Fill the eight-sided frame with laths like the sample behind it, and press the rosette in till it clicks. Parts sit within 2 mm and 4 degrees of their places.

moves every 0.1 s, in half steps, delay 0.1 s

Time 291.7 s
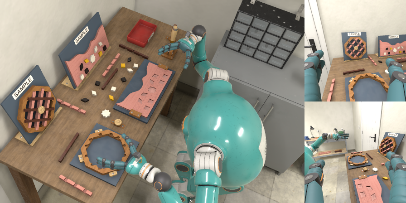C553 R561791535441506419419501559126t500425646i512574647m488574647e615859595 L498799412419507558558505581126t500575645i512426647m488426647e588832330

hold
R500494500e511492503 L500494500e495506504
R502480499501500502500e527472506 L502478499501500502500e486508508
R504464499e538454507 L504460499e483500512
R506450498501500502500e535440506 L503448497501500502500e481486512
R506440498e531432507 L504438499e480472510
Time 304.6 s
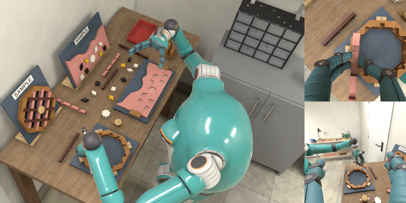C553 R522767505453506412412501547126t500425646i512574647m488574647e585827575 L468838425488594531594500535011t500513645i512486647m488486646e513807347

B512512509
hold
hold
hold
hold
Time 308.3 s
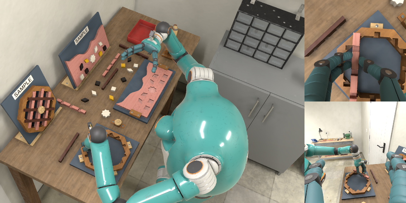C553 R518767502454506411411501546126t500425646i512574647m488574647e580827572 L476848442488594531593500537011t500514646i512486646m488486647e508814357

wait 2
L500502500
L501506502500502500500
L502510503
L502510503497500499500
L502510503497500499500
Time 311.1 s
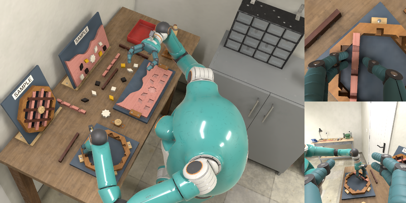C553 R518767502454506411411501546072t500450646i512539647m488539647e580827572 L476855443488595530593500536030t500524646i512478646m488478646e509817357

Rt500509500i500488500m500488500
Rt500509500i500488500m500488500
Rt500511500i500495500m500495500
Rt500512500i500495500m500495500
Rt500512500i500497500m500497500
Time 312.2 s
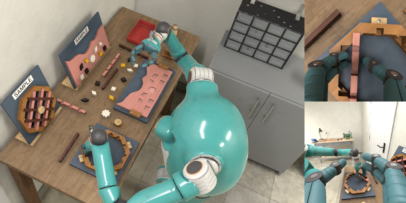C553 R518767502454506411411501546032t500474645i512523646m488523646e580827572 L476855443488595530593500536030t500525646i512477646m488478646e509817357

R498502501i500501500m500501500 L500498500
R491510501502506496500t500501500i500501500m500501500 L500480500e496496505
R481520500504512491500i500501500m500501500 L500458496e494486502
R468534499505516485500 L499438477504500502500
R458544501507522481500 L500432451510500505500
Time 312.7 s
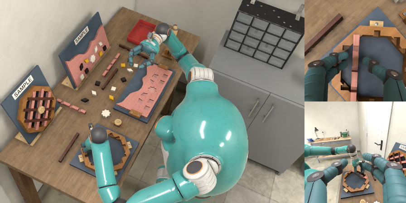C553 R514771502448511415415506553030t500476645i512523646m488523646e583825573 L476847441488594531593501536030t500525646i512477646m488477646e508814356

R452550499508526479500 L499450420518500505500
R451550498508526479500 L498470400520502506500
R451550500508526479500 L498482392516502507500
R451550500509528477500 L497484393512500504500e569496411
R451552500509528477500 L497486398e565490426
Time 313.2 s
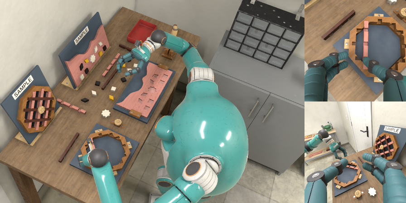C553 R500786502434529431433517572030t500476645i512523646m488523646e586814578 L475838415482588545593500536030t500525646i512477646m488477646e523812330

R451552500509528477500 L497486405503500501500e556482439
R448552500508528479500 L497488428
R448552500508526479500 L498494452
R448550500509526477500 L499498477500500500500
R448550500509528477500
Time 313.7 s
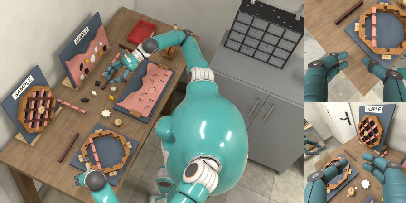C553 R486800502427549452457522587030t500476645i512523646m488523646e577797581 L475835398482587546593500536030t500525646i512477646m488477646e534808319

R448550500508528479500 L500500500
R448552500508528479500
R448554500509526477500
R448552497509526477500
R448552497509526477500
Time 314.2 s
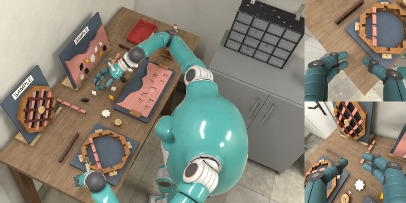C553 R471815503430567475485521597030t500476645i512523646m488523646e554800574 L475835398482587546593500536030t500525646i512477646m488477646e534808319

R448552497509526477500
R448552497509528477500
R448552497509528477500
R447552498508526479500
R445552499508526479500
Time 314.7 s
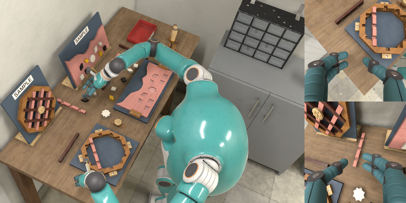C553 R455831503444583499517512598030t500476645i512523646m488523646e534805560 L475835398482587546593500536030t500525646i512477646m488477646e534808319

R445552499509526477500
R442554498511526479500
R441558500508524483500
R443558500507520484500
R456546502504512491500
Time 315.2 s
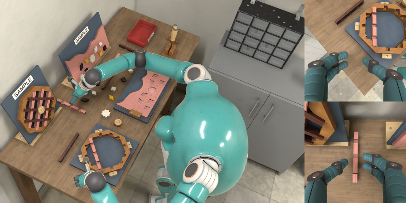C553 R441845504461591515537501593030t500476645i512523646m488523646e520808542 L475835398482587546593500536030t500525646i512477646m488477646e534808319

R471530502e486500478
R487516501
R496504500500500500500
hold
R500500500
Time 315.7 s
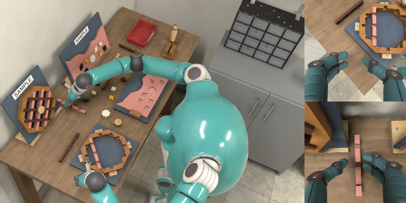C553 R437849504462591516539500592030t500476645i512523646m488523646e518808539 L475835398482587546593500536030t500525646i512477646m488477646e534808319

R500502500
R493508507498502497500
R487518513496502490500
R485528514495502489500
R489534512496502493500
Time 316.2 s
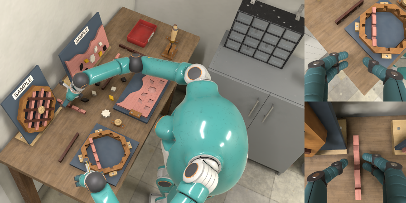C553 R435854506468594514541500591030t500476645i512523646m488523646e517808536 L475835398482587546593500536030t500525646i512477646m488477646e534808319

R494532506498502497500
R498526501
R500514500 L500500500
hold
hold
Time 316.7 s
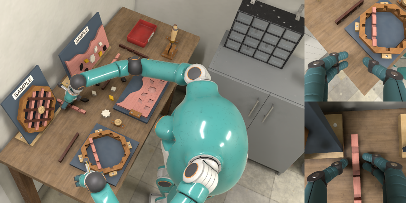C553 R435859507469594514541500591030t500476645i512523646m488523646e517810535 L475835398482587546593500536030t500525646i512477646m488477646e534808319

hold
Rt500505500i500495500m500495500
hold
Rt500505500i500495500m500495500
Rt500505500i500495500m500495500
Rt500505500i500495500m500495500
Rt500505500i500495500m500495500
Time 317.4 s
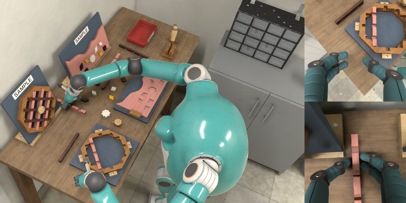C553 R435859507469594514541500591015t500484645i512516647m488516647e517810535 L475835398482587546593500536030t500525646i512477646m488477646e534809319

Rt500505500i500495500m500495500
Rt500501500i500499500m500499500
Rt500504499i500497499m500497499
Rt500507497i500495498m500495498
Rt500509496i500494497m500493497
hold
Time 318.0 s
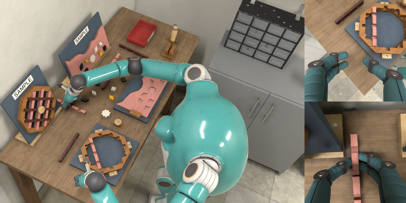C553 R435859507469594514541500591011t500486645i512514646m488514647e517810535 L475835398482587546593500536030t500525646i512477646m488477646e534809319

R500490500t500509496i500492497m500492497
R500470500
R511450510500498500500
R528438525500496500500
R542444521500488500500e523476552
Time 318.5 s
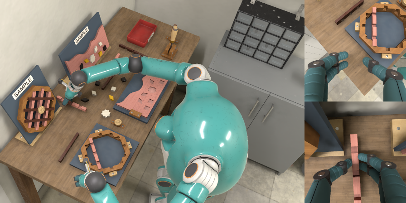C553 R437849509469594513540500592010t500486645i512514646m488514647e518807539 L475835398482587546593500536030t500525646i512477646m488477646e534808319

R546464502499474498500
R543484482499466498500
R537494469499464498500
R534496464499464498500
R533500465500464500500
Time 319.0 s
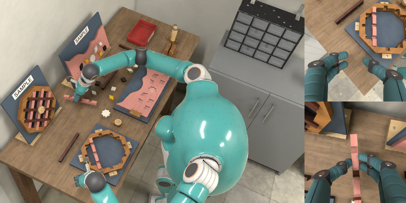C553 R449844503467594502508500600010t500486645i512514646m488514647e524806548 L475835398482587546593500536030t500525646i512477646m488477646e534808319

R533500465500464500500
R533498465499464498500
R531500464499464498500
R531500464499464498500
R531500464500464500500
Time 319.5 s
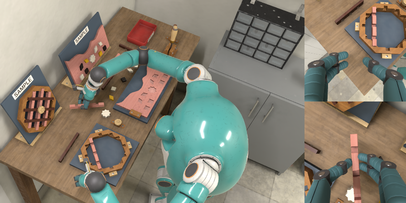C553 R457844494468594492477500597010t500486645i512514646m488514647e526807551 L475835398482587546593500536030t500525646i512477646m488477646e534808319

R530498465500464500500
R533500465499464498500
R533500465499464498500
R531500466499464498500e499496503
R531500464499464498500
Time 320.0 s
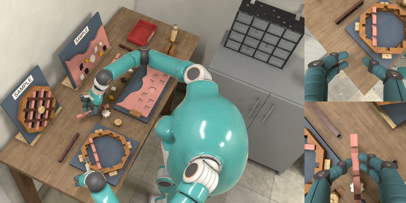C553 R466844484472594482446500584010t500486645i512514646m488514647e527808551 L475835398482587546593500536030t500525646i512477646m488477646e534808319

R531498464500464500500
R531498464500464500500
R531500464499462498500
R530500465499464498500
R530498465500464500500
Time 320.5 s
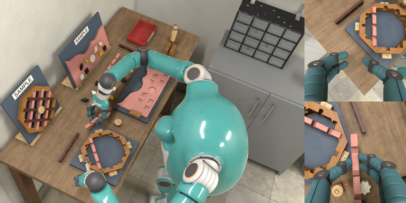C553 R475844474480594473420501561010t500486645i512514646m488514647e526808550 L475835398482587546593500536030t500525646i512477646m488477646e534808319

R531498464500464500500
R531500464499464498500
R531500464499464498500
R530500465500464500500
R531500464500464500500
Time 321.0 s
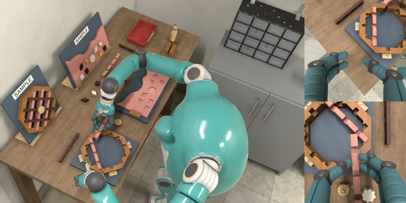C553 R484843464491594468405501530010t500486645i512514646m488514647e523809546 L475835398482587546593500536030t500525646i512477646m488477646e534808319

R531498464500464500500
R531498464499464498500
R531500464499464498500
R530500465500464500500
R531500464500464500500
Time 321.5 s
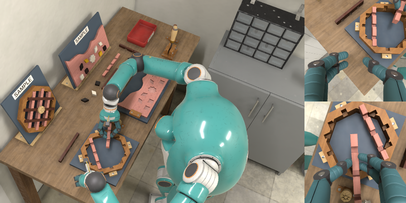C553 R492843454502594467400501496010t500486645i512514646m488514647e519810539 L475835398482587546593500536030t500525646i512477646m488477646e534809319

R532500461500464500500
R534504460500464500500
R535510459499466498500
R534518464499476498500
R528522473500490500500
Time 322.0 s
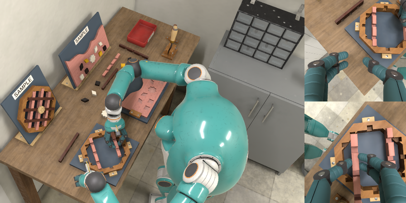C553 R503846442513594469406501465010t500486645i512514646m488514647e515811530 L475835398482587546593500536030t500525646i512477646m488477646e534808319

R518520484
hold
hold
hold
R497500499498500501500
R497502499499500503500
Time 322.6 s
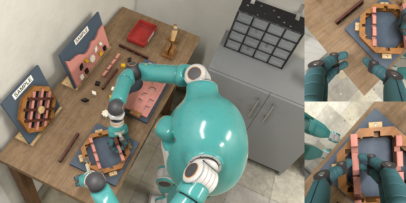C553 R504848441512594469406501465010t500486645i512514646m488514647e515813529 L475835398482587546593500536030t500525646i512477646m488477646e534808319

R497502499499500503500
R497502499499500503500
R496504500498500504500
R496504500498500504500
R496502500499500503500
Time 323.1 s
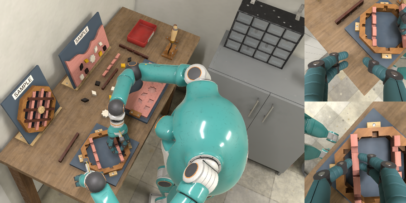C553 R503849441510594467406497465010t500486645i512514646m488514647e516814529 L475835398482587546593500536030t500525646i512477646m488477646e534809319

R497502499499500503500
R497504499499502503500
R498508501499502503500
R498510501499500503500
R500510500
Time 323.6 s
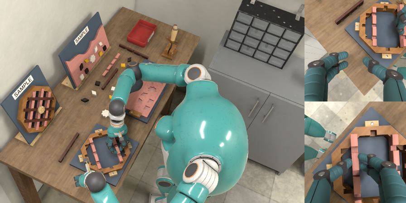C553 R502851441507594467406495466010t500486645i512514646m488514647e517814530 L475835398482587546593500536030t500525646i512477646m488477646e534809319

R500510500
R500510500
R500510500
R500510500
R500508500
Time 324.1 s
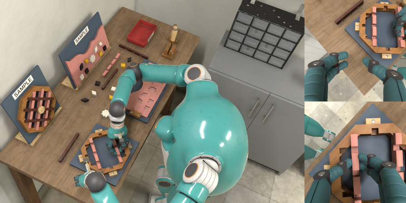C553 R502853441507594467406494466010t500486645i512514646m488514647e517816530 L475835398482587546593500536030t500525646i512477646m488477646e534809319

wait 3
Rt500504499i500496499m500496499
Rt500501500i500499500m500499500
Rt500499500i500501500m500502500
Rt500497500i500503500m500503500
R500502500t500496500i500504500m500504500
Rt500492500i500508500m500507500
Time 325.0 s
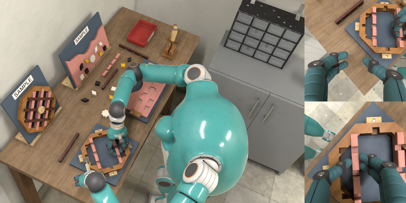C553 R502854441507594467406494466015t500484646i512516647m488516647e517816530 L475835398482587546593500536030t500525646i512477646m488477646e534809319

Ri500506500
hold
hold
Ri500501500
R500488500
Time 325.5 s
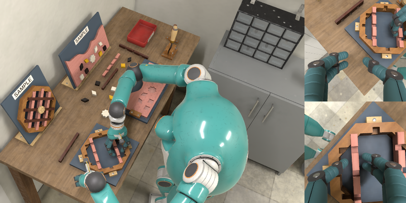C553 R502854441507594467406494466029t500476646i512523647m488523647e517816530 L475835398482587546593500536030t500525646i512477646m488477646e534809319

R500468500
R498452515499502498500
R493446542496506498500
R488452571494512499500
R486472594493516497500
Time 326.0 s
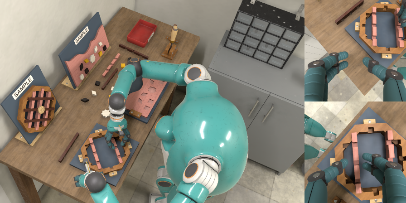C553 R500842452505593463404494472029t500476646i512523647m488523647e519811538 L475835398482587546593500536030t500525646i512477646m488477646e534808319

R485490604492516495500
R486500606492516495500
R486504606492516495500
R486504606492518495500
R484504607494518494500
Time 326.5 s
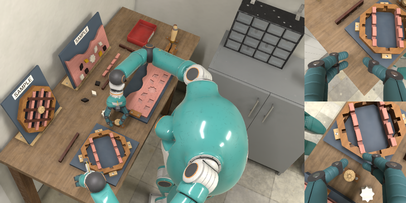C553 R497841478503590456401496487029t500476646i512523647m488523647e538809562 L475835398482587546593500536030t500525646i512477646m488477646e534809319

R484504607495516496500
R484504607496516498500
R486504606496518498500
R485504604498518497500
R485504604501518497500
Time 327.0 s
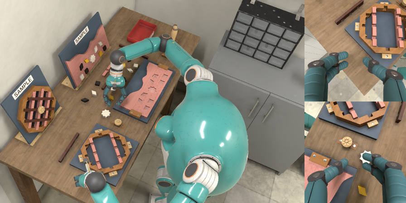C553 R493842507498588453400499503029t500476646i512523647m488523647e556803574 L475835398482587546593500536030t500525646i512477646m488477646e534809319

R485504604501518497500e545468523
R486504606501516497500
R486504606502516499500
R486506606503518498500
R485504604504518500500
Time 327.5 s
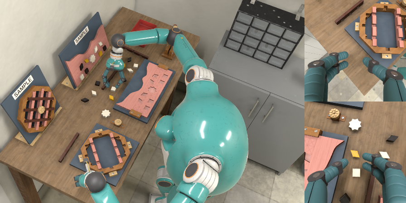C553 R488843539491589455402501521029t500476646i512523647m488523647e566796579 L475835398482587546593500536030t500525646i512477646m488477646e534808319

R485502604504518500500
R485504604506518498500
R485506604506516498500
R486510601504514500500
R486516594504514500500
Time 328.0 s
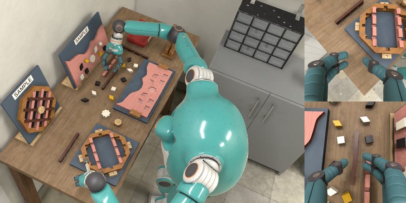C553 R484845568485590460407500535029t500476646i512523647m488523647e567795580 L475835398482587546593500536030t500525646i512477646m488477646e534808319

R489520576504510500500
R493524549
R497520525502502499500
R499510510
hold
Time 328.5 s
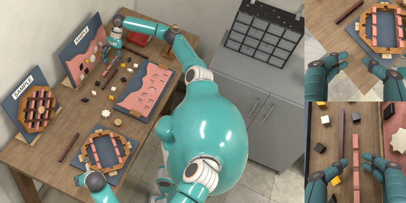C553 R483849577484591462408501539029t500476646i512523647m488523647e564797578 L475835398482587546593500536030t500525646i512477646m488477646e534808319

hold
R498508497506502498500
R497518495512502497500
R498528494512502497500
R498534494508502497500
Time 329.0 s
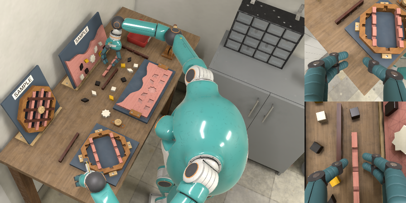C553 R483853577485594468408499540029t500476646i512523647m488523647e564798578 L475835398482587546593500536030t500525646i512477646m488477646e534808319

R498532497503502498500
R500526500
R501516502
hold
hold
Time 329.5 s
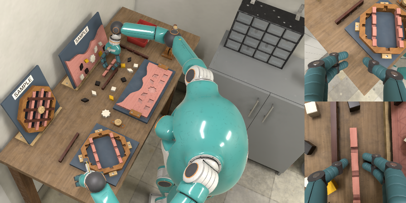C553 R482858576486594470409500541029t500476646i512523647m488522647e563800578 L475835398482587546593500536030t500525646i512477646m488477646e534808319

Rt500505500i500495500m500495500
hold
Rt500505500i500494500m500494500
Rt500505500i500494500m500494500
Rt500505500i500494500m500494500
Rt500505500i500494500m500494500
